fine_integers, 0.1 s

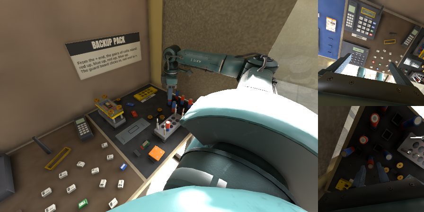R 363 -529 71, 1 0 -100, -64 77 0, 32. L 467 105 283, 0 0 -100, 0 -100 0, 110. Base. Head -53 39. Camera 81 -68 438, 47 -62 -63, -80 -61 0
36300,-52908,7101,-10616,29507,-15,3186,46711,10452,28299,31408,17,4,11000,0,0,0,-9210,6864

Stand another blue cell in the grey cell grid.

36379,-52847,6201,-10487,29553,-16,3186,46708,10457,28302,31408,17,4,11000,-20,1,-1,-9207,6863
